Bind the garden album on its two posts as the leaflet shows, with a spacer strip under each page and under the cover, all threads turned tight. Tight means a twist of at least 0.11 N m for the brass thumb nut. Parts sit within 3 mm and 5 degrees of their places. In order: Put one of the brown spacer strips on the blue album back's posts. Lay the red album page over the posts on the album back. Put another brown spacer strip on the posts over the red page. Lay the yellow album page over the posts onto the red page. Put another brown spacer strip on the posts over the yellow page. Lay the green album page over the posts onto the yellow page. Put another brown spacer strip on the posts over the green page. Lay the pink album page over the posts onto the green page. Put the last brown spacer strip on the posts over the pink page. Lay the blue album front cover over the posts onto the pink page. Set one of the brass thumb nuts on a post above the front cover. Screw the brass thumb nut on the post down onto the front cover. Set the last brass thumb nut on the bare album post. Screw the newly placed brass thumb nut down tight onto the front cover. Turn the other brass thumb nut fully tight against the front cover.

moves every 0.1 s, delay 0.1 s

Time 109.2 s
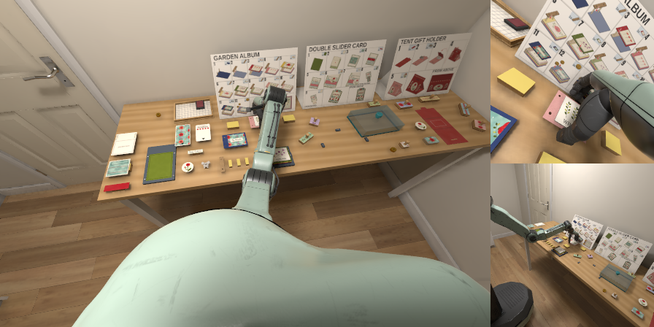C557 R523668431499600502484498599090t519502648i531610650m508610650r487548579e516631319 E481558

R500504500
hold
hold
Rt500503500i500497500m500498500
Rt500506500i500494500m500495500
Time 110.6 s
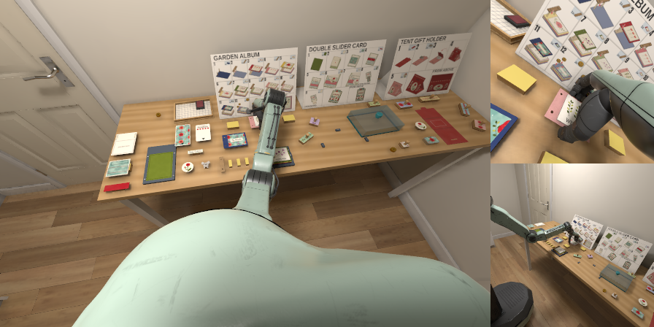C557 R523669431499600502484498599078t519507648i531604650m508605650r487548576e515632319 E481558

Rm500497500r500500497
Rr500501497
R500499500
R500494500
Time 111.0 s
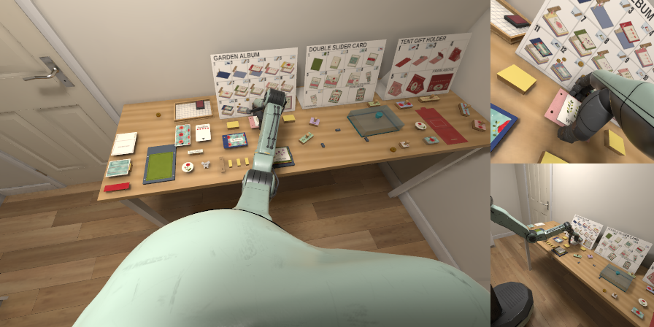C557 R523669431499600502484498599078t520507648i531604650m508605650r487549572e515632319 E481558

R500487499r500501499
R501477496
R503472491
R506475479
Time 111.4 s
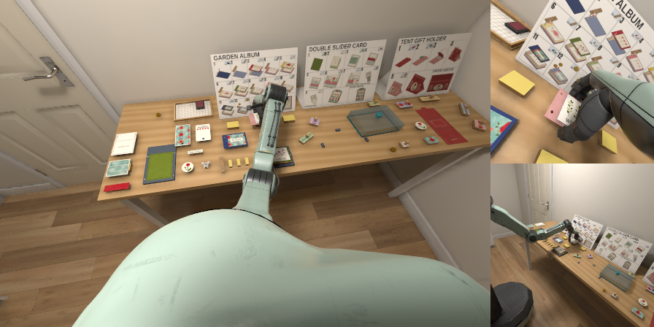C557 R523662430499600502484498599078t520507648i531604650m508605650r487550571e516631319 E481558

R510484466
R513492457
R514498452499500500500
R515501451
